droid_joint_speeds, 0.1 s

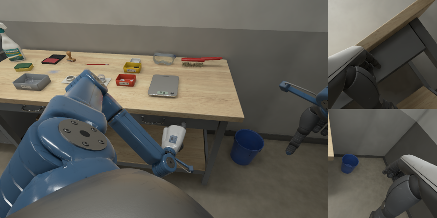R joints 80 18 -77 107 46 -98 81, 700 83 1038, 0 0 -100, 100 0 0, 136, tips 21 -16 175, 30 148 177, 6 149 178, -18 150 173, -40 147 146. L joints 44 67 -105 115 147 95 -50, 575 513 727, 55 39 -73, -60 -42 -68, 84, tips 21 5 176, 20 -139 178, 9 -62 106, -14 -57 94, -30 -56 85. Torso joints 376. Camera 109 69 1497, 46 59 -67, 79 -62 0

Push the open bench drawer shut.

[0.00, 0.00, 0.00, 0.00, 0.00, 0.00, 0.00, 0.00, 0.000, 0.000, 0.000, 0.000, 0.000, 0.000, 0.000, 0.000, 0.000, 0.000, 0.000, 0.000, 0.000, 0.000, 0.000, 0.05, 0.04, 0.05, -0.09, 0.04, -0.16, 0.01, 0.37, 0.000, 0.000, 0.000, 0.000, 0.000, 0.000, 0.000, 0.000, 0.000, 0.000, 0.000, 0.000, 0.000, 0.000, 0.000, 0.000]
